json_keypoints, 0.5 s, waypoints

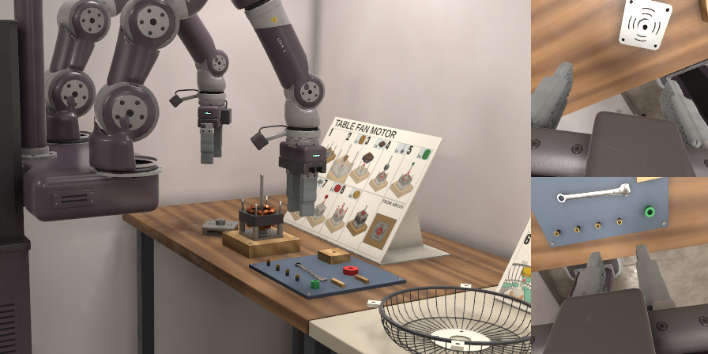R 381 -266 146, 0 0 -100, 0 -100 0, 35. L 420 211 174, 0 0 -100, -60 -80 0, 94. Base. Camera -441 -1586 493, 48 86 -18, 87 -49 2
{"right": {"points": [381.3, -266.1, 266.4, 381.3, -238.5, 146.5, 381.4, -293.0, 146.3]}, "left": {"points": [420.0, 211.4, 293.5, 385.9, 165.4, 173.7, 454.5, 256.1, 173.4]}, "base": [0.0, 0.0, 0.000]}

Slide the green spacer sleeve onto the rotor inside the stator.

{"right": {"points": [383.4, -318.9, 174.3, 383.7, -292.5, 54.1, 383.8, -347.0, 54.4]}, "left": {"points": [420.3, 210.7, 293.5, 386.1, 164.9, 173.6, 454.7, 255.6, 173.3]}}
